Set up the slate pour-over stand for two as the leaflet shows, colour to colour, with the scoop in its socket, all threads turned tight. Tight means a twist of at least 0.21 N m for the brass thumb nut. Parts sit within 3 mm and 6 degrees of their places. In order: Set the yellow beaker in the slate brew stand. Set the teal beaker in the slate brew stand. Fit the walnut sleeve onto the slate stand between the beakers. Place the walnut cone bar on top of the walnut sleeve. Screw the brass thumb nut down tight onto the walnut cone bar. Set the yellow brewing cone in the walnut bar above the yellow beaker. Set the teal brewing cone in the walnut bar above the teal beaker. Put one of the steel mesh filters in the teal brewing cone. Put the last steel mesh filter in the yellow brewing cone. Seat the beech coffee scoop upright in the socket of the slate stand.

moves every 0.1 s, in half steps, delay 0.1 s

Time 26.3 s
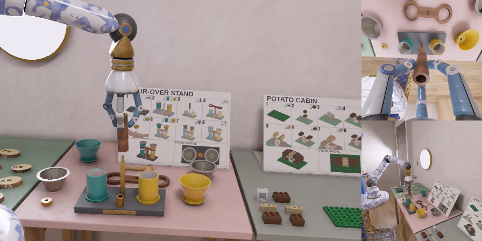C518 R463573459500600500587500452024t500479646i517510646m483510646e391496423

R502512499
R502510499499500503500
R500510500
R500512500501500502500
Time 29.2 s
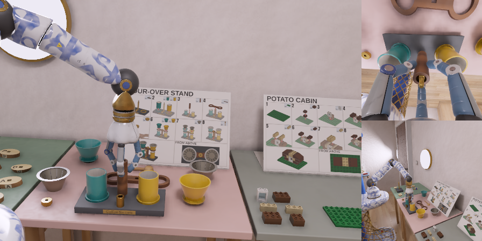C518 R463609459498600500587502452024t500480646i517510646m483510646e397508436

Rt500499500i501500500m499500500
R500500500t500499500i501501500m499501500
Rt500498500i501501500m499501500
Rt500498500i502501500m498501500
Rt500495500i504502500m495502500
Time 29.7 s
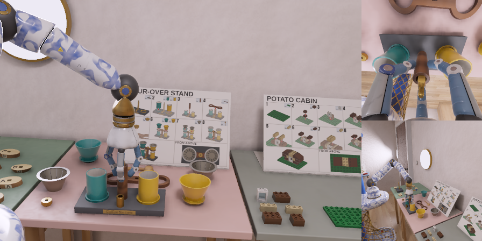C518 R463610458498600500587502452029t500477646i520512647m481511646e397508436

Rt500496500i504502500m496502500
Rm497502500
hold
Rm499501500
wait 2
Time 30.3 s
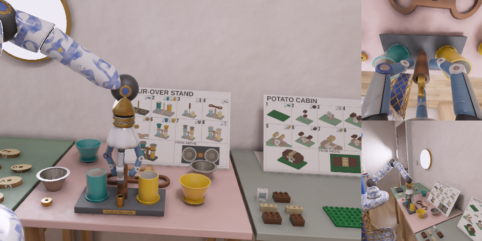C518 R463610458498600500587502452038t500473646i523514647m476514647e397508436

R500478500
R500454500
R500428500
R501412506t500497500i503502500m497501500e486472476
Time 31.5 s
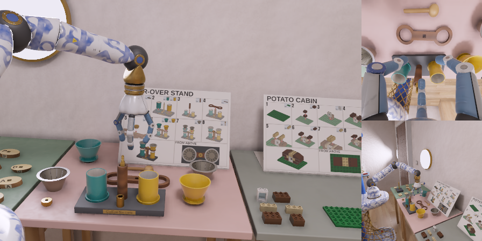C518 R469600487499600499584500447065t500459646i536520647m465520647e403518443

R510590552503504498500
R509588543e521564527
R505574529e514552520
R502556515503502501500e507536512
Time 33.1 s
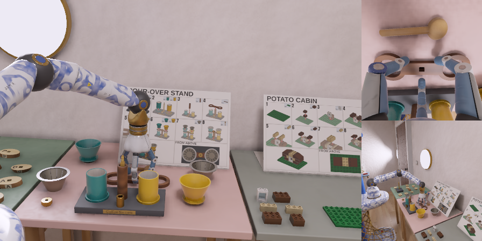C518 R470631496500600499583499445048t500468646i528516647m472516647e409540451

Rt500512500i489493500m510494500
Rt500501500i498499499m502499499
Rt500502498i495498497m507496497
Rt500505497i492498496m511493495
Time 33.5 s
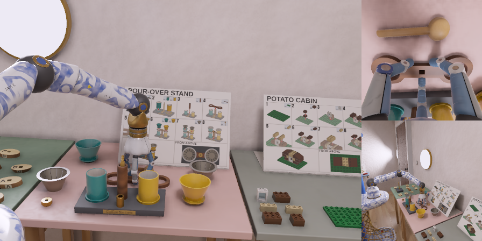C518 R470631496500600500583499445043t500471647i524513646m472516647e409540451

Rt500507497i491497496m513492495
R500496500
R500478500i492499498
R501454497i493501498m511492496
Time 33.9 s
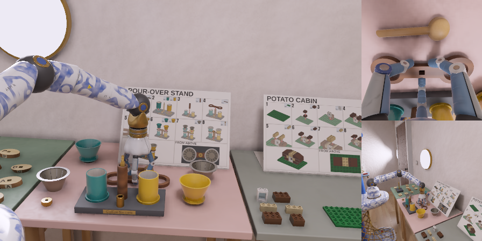C518 R470630496500600500583499445039t500473645i523511645m473516647e409539451

R499428491500498500500
R496410486e482450485
R495402475500498500500e477442481
R492402463498496501500e476436475
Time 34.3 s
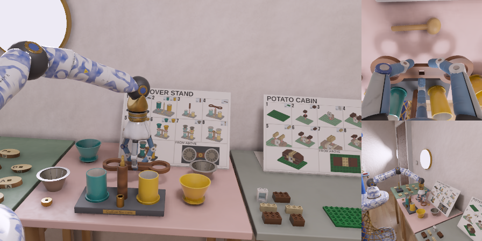C518 R470609492501600500584500446039t500473645i522511645m472516647e405528447

R490408450498496501500i493502499m511492496e473434469
R488414440
R486424429498498501500
R486432420496496500500i493497497m513493495
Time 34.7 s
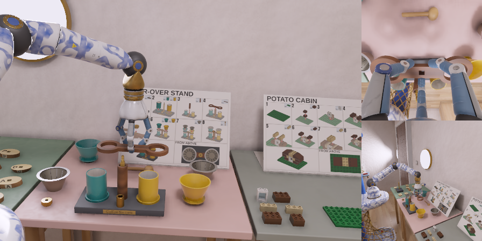C518 R467594480500600501585500448039t500473645i522512645m472515647e399513439

R485448414496496500500
R482468413e469452458
R486494432
R491514457
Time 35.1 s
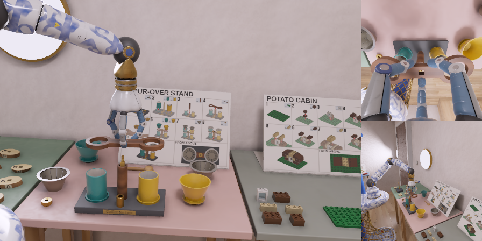C518 R464587463500600500586500449038t500474645i522509645m473516646e393502430

R497516479i493501498m512493496
hold
hold
hold
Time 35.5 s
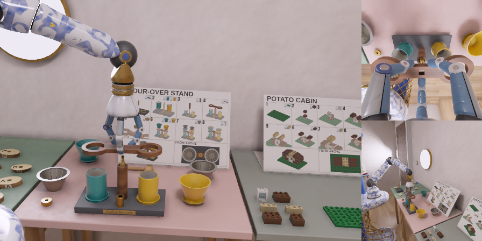C518 R463589461500600499586500449038t500474645i522510645m473516646e392502430

R500502500
R501506502498500501500
R501510502497500502500i492501498m511492496
R501512502497500502500
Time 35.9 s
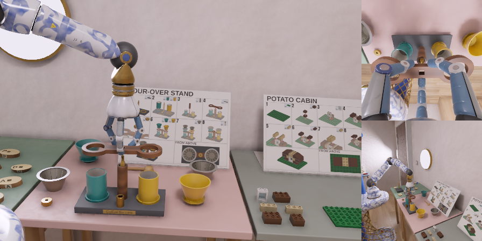C518 R464590461499600498586499449038t500474645i522510645m472516646e393503431

R500512500
R502510499497500499500
R502510499
R500512500498500501500
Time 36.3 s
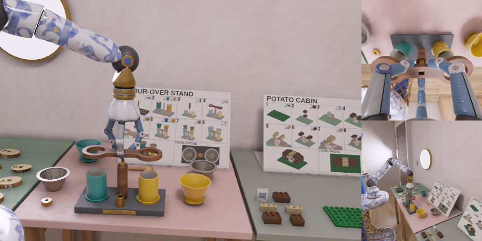C518 R464593461499600496586499449038t500474645i521510645m472515647e393504433

R500512500
R500510500
R500510500i493502499
R500510500
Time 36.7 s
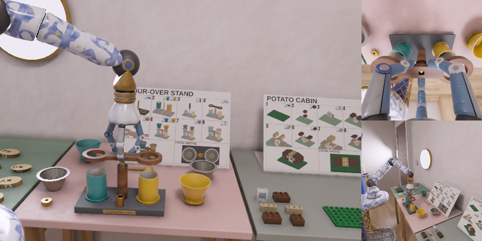C518 R464596461499600495586499449038t500474645i521510645m472515647e394505434

R500512500
R500512500i494498498m513493496
R500510500
R500510500
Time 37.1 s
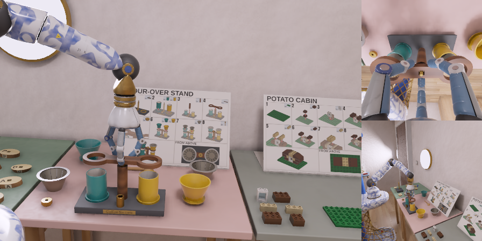C518 R464598461499600496586499449038t500474645i522509645m472516647e395506434

R499510498
R500512500i493500498m512493496
R500510500
R500506500
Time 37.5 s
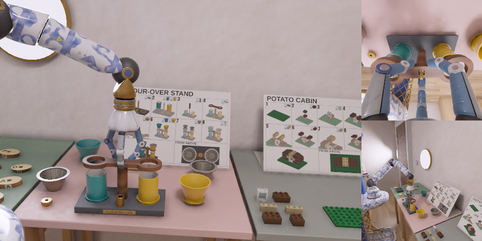C518 R464600461499600495586499449038t500474645i521509645m473516647e395507435

Ri493502498m511492496
hold
R500500500
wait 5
Rt500502499i496501499m506495498
Rt500501500i499500500m501499500
Rt500499500i501500500m499500500
Rt500498500i501501500m499501500
Rt500497500i502502500m499501500
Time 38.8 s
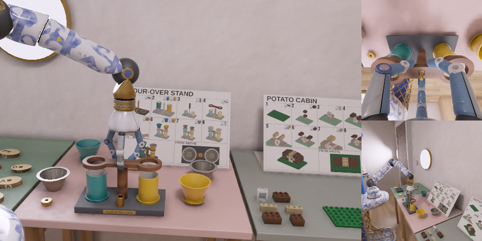C518 R464600461499600496586499449040t500473645i522509645m471517647e395507435

Rt500497500i502502500m498501500
Rt500492501i509508501m495503500
Rt500492501i509508502m496502500
Rm499501500
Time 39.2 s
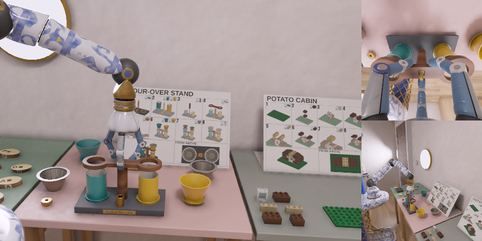C518 R464600461499600496586499449051t500467646i527513645m468519647e395507435

Ri503504501
R500490500
R500470500
R485452497500488500500t500504500i496498500m505497499
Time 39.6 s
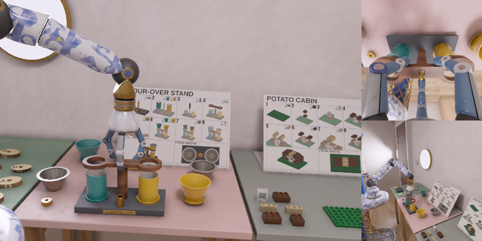C518 R464599461499600496586499449058t500463646i532518647m467519647e394506434

R455446494501462502500
R431452489501440502500i496497500m505497500
R420470489501428502500t500504500i497498500m504498500
R415488489501424502500t500503500i496498499m504498499
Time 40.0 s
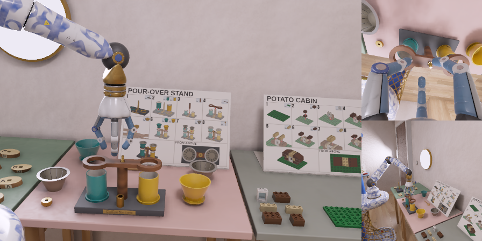C518 R453589459500600497598500478049t500467646i528516647m472516646e387495422

R418498490499422503500t500500501i499499500m501499500e474462439
R421502488500420504500t500501500i498499500m502499500e483466443
R425506491502422503500t500504499i494497499m506497499
R427510490501422502500t500502500i499500500m501499500
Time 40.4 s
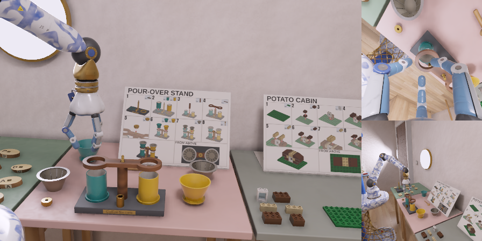C518 R434589457500600498590501543041t500470646i524514646m476514646e383487408

R429516490501422502500t500500501i502501500m498501500
R432524491501422502500t500498501i503502501
R435534492501422502500t500499500m498501501
R440546493501422502500
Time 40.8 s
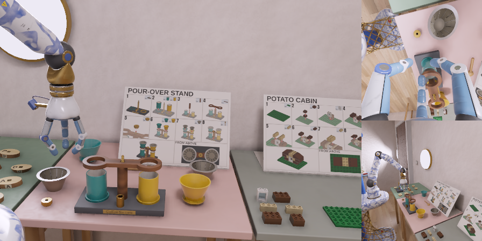C518 R419594455500600499551501586043t500470647i526515647m474515646e384483400

R452560493501422502500
R464574493501424502500
R476584495501428502500e498524552
R485582497501442502500
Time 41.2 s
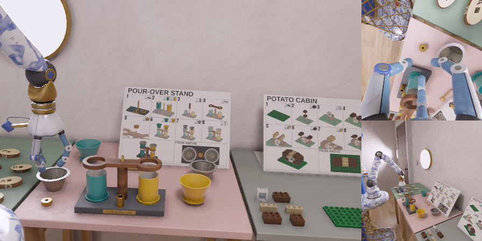C518 R411610454500600499497501600044t500470647i526515647m474515647e384486407

R495566499503466501500
R499542498503486501500
R502518499
R500504500
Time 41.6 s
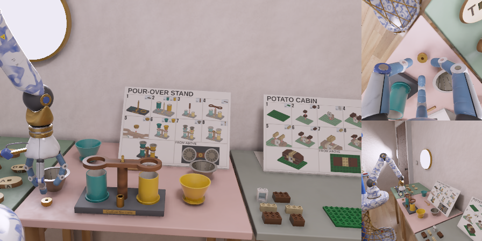C518 R410620453500600500481500598044t500470647i526515647m474515647e385490415

hold
hold
R500512500
R499528503498500501500
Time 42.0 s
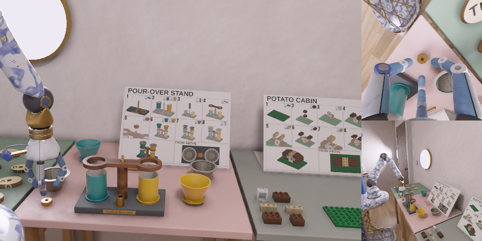C518 R410621453500600500481500598044t500470647i526515647m474515647e386490415

R499538503
R498540501t500503500i497498500m503498500
R499534498t500508500i492495500m508496500
R500528500t500512500i489494500m511494500
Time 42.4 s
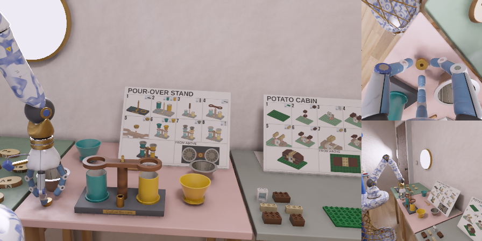C518 R410629454500600499481501598037t500473647i523514647m477513647e387495422

R500516500t500512500i489493500m511494500
Rt500507500i495497499m505497499
Rt500502498i495497497m505497497
Rt500506495i490494493m510494493
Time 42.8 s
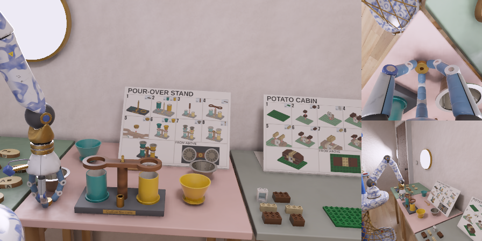C518 R410631454500600500481500598025t500480648i518511648m482511648e388496423

R500498500t500509494i487492491m514491491
R500476500500498500500i487493493m513492493
R503450501500490500500i488494494m512493494
R504430500500468500500
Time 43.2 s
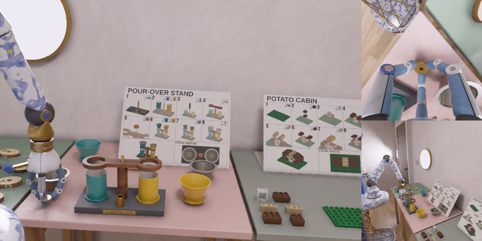C518 R410626454500600500478500597023t500479646i517509646m483510646e387493419

R507420500500448500500
R513418502500440500500
R518424503500436500500e516470444
R524432502499436498500
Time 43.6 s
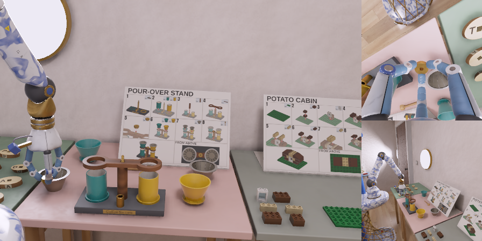C518 R412609454499600500440499580023t500479646i517510646m483510646e390484406

R527438503499436498500
R533444504499436498500
R537448504500436500500
R540452505500436500500
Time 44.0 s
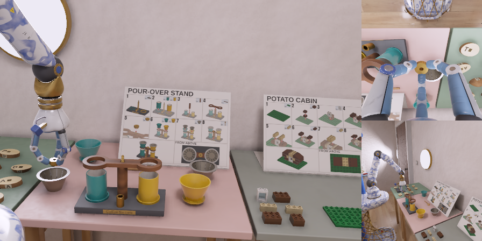C518 R420595455499600500407499537023t500479646i517510646m483510646e396481398

R542456505499436498500
R546460503499436498500
R549464504500438500500
R554468505500438500500
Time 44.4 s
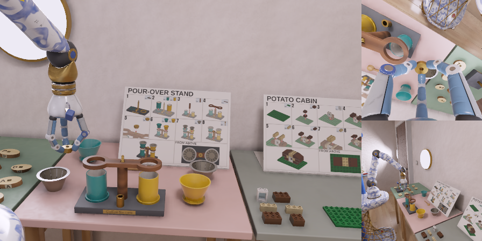C518 R429588455500600500400500497023t500479646i517510646m483510646e400480395

R557474506499436498500
R560478504499436498500
R563480505500436500500
R566484506500438500500
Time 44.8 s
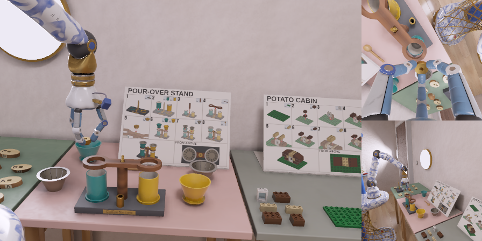C518 R442582457499600500413499451023t500479646i517510646m483510646e404481397

R566490506500440500500
R555496503500452500500e553506499
R543502503500466500500e574506480
R538502501502474499500e578508471
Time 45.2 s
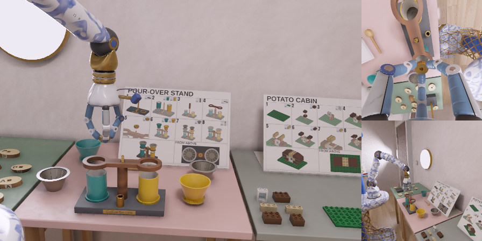C518 R454582457499600499436498423023t500479646i517510646m483510646e415482398

R534502503502476499500e577510469
R533502504502478499500e578514471
R535510505503482501500t500510496i489494495m511492494e567520480
R533520504503488501500e554522489
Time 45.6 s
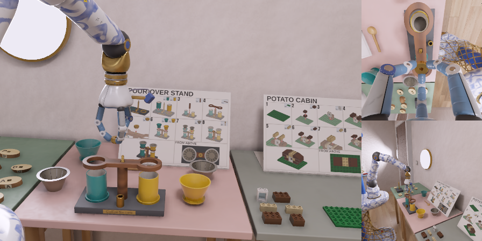C518 R461583458500600499449499414023t500479646i517510646m483510646e430486392

R520518502e533514497
hold
hold
hold
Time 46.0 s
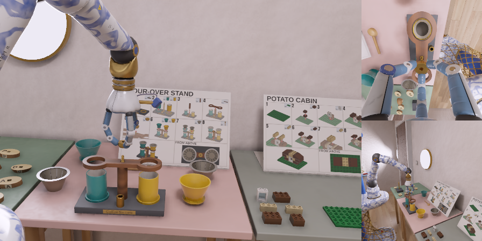C518 R464585458500600500451499413023t500480646i517510646m483509646e435487392

hold
hold
hold
R500500500
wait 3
R499502498
R499508498501500497500
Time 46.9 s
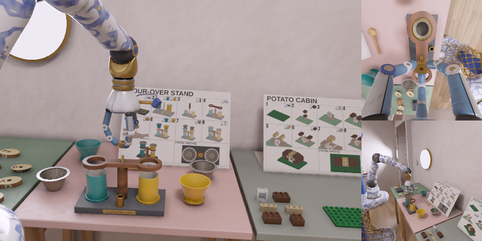C518 R464586458500600500451500413023t500480646i517510646m483509646e435487392

R499510498
R500510500501500497500
R502510499501500497500
R501510497501500497500
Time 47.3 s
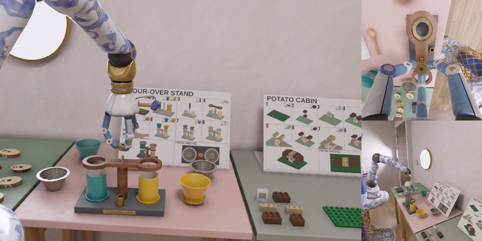C518 R464588458502600500451501413023t500480646i517510646m483509646e434487392

R499510498501500497500
R498510501
R498512501
R500512500
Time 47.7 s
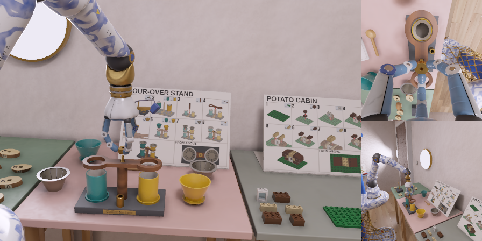C518 R464591458503600500451502413023t500480646i517510646m483509646e435488393

R500510500
R500510500
R500512500
R500498500
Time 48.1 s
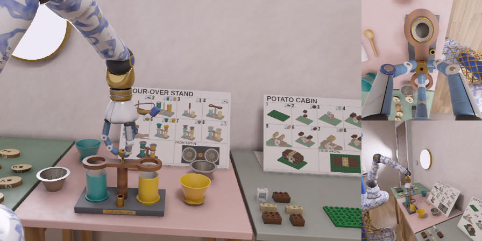C518 R464593458503600501451502413023t500480646i517509646m483509645e435488393

hold
R500500500
hold
hold
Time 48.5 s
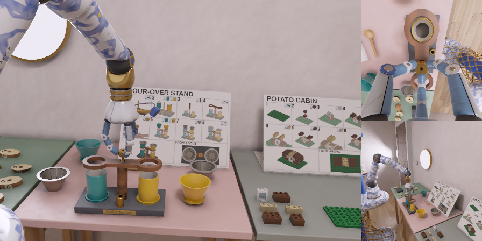C518 R464592458503600501451502413023t500479646i517509646m483509646e435488393

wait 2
R499504498
R499508498
R500512500
R500500500
hold
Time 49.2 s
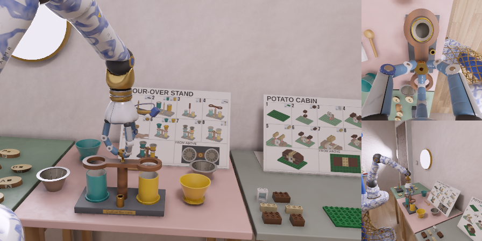C518 R464593458503600501451502413023t500479646i517510646m483509646e436488393

hold
hold
hold
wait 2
R502500499500510500500
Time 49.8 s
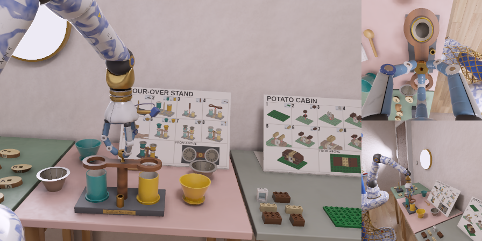C518 R464593458503600501451502413024t500480646i517510646m483509646e435488393

R502502499500522500500i489492495
R500502500500530500500
R500504500500534500500
R502504499502534499500
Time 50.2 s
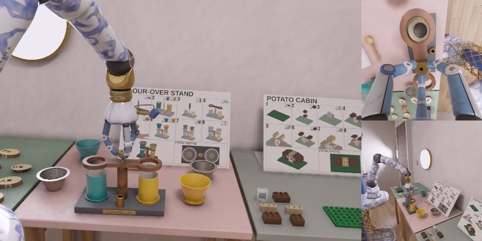C518 R464593458503600500435502424023t500480646i517509646m483509646e434488394

R502504499502534499500
R502504499500534500500
R502504499501532502500
R502504499501532502500
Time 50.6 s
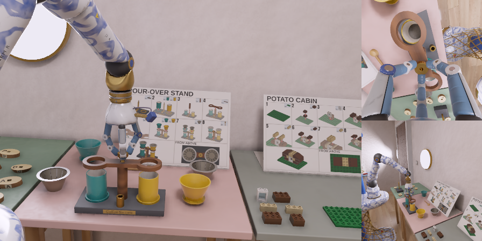C518 R464594458503600500420503441023t500480646i517509646m483509646e433488395

R502504499500534500500
R502502499500534500500
R502502499502534499500
R502502499502532499500
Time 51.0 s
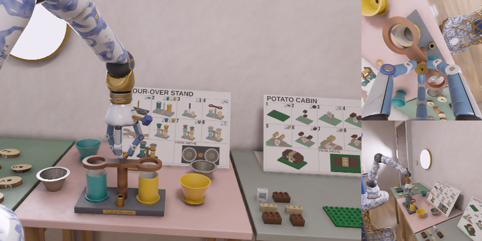C518 R464594458503600500407503462023t500480646i517509646m483509646e432488396

R502502499500532500500
R503504501500534500500
R503504501500534500500
R502502499500524500500
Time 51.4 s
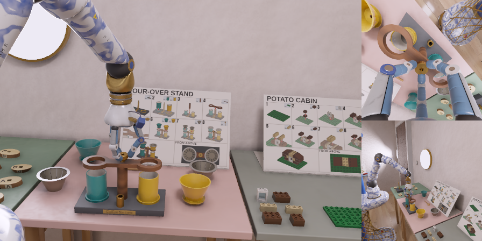C518 R464595458503600500401503486023t500480646i517510646m482510646e431488398

hold
hold
R502500499502544499500
R502500499504590500500t500508496i490494494m510493495
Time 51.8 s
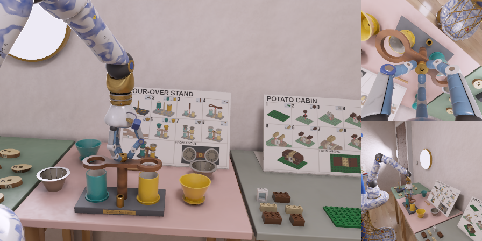C518 R463595458503600500400503506023t500480646i517510646m483510646e430488398

R503500498504610500500t500507497i491494495m509493496
R503500498503612501500i492495496m508494496
R502500499503610501500t500506498m507493497
R502500499503610501500t500505498i492495497
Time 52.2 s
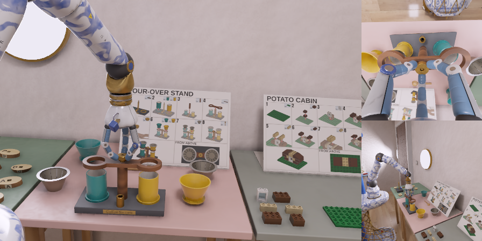C518 R464595458503600500429502570024t500481645i517510646m483511646e426487401

R502500499503610501500i492495497
R502500499503610501500i493495497
R502500499502610499500
R502500499502612499500t500505498m506494497
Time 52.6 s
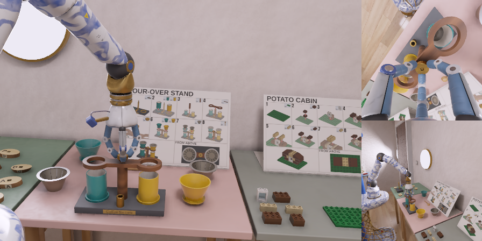C518 R464595458503600500502500600024t500480646i518510646m483511647e423487404

R501502497503610501500i492496497m505494497
R501502497504610500500i491497497
R502502499503610498500
R502502499503610501500
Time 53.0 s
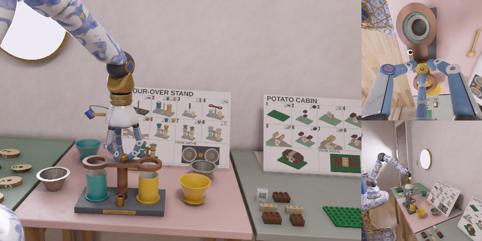C518 R464595458503600500581497558024t500480646i519510646m483510646e419487406

R502502499503610501500
R502502499503610501500
R502502499502610499500
R502502499502610499500
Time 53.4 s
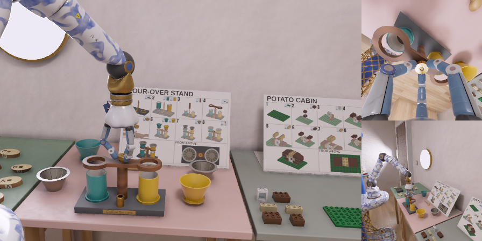C518 R464595458502600500600498490024t500479646i518509646m483509646e415488409

R501502497503610498500
R501502497504610500500
R502502499503610501500e486504513
R502502499503610501500
